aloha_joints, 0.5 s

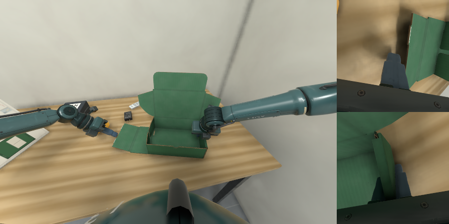R joints 104 31 -126 111 -114 57 -89, 480 -128 23, 38 0 -93, -2 -100 -1, 9. L joints 82 74 -103 97 124 -49 -3, 453 303 22, 18 -60 -78, -16 -80 57, 0. Torso joints 316. Base. Head 4 40. Camera 110 7 474, 76 5 -64, 7 -100 0
[1.424, 1.290, -1.798, 1.685, 2.159, -0.855, -0.045, 0.00, 1.816, 0.538, -2.194, 1.932, -1.987, 0.987, -1.559, 0.08, 0.316, 0.000, 0.000, 0.000, 0.069, 0.701]

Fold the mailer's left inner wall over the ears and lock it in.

[1.429, 1.244, -1.801, 1.755, 2.080, -0.798, 0.092, 0.00, 1.776, 0.531, -2.213, 1.909, -2.035, 0.961, -1.536, 0.07, 0.315, 0.000, 0.000, 0.000, 0.069, 0.701]
